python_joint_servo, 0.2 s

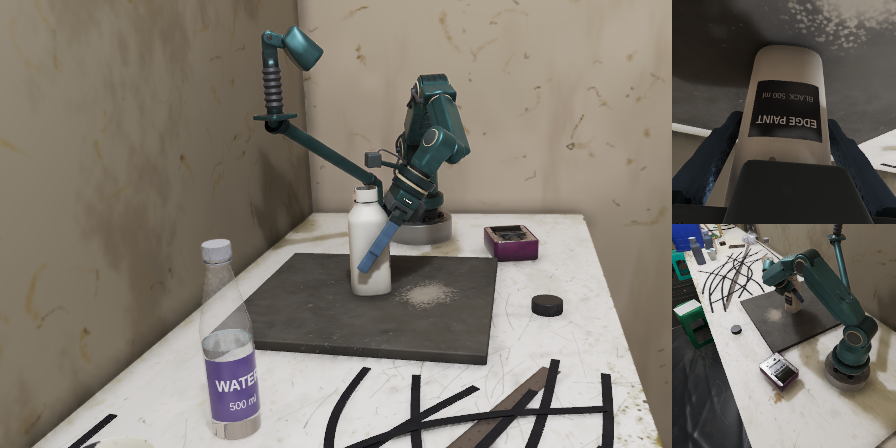R joints 42 47 79 -42 62 -66, 163 -368 81, -40 -44 -81, 74 -67 0, 80. Camera 896 -1140 427, -69 67 -26, 71 70 -6
arm.servo_j([0.725, 0.824, 1.381, -0.733, 1.079, -1.153])
arm.gripper.move(0.080)

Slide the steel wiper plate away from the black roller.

arm.servo_j([0.715, 0.814, 1.373, -0.724, 1.098, -1.160])
